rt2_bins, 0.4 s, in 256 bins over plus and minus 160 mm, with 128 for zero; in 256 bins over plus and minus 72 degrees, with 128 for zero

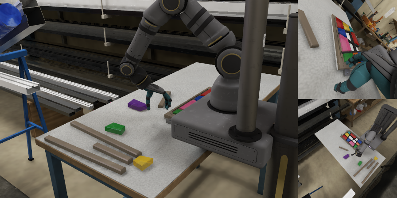R 366 7 61, 0 -1 -100, -69 -72 1, 61, tips 12 2 104, 17 75 106, 3 76 105. Base. Camera -332 886 575, 59 -70 -39, -77 -63 -4

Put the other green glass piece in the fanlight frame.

0 164 205 128 129 129 180 63 128 128 128 128 128 128 128 128 128 128 128 128
